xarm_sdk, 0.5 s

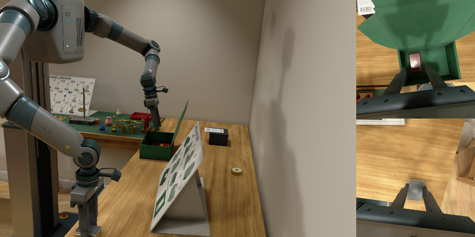R 449 -556 14, 0 0 -100, 0 -100 0, 46. L 474 250 125, 24 2 -97, 9 -100 0, 67. Base. Camera 821 -1318 610, -14 95 -26, 98 16 6
right.set_servo_cartesian([449.1, -555.8, 14.4, 179.9, 0.1, 0.0])
right.set_gripper_position(303)
left.set_servo_cartesian([474.2, 249.8, 125.1, -179.9, -13.8, 5.3])
left.set_gripper_position(445)
base.move(0.0, 0.0, 0.0)

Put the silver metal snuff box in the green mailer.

right.set_servo_cartesian([449.1, -555.9, 65.9, 179.9, 0.2, 0.0])
right.set_gripper_position(236)
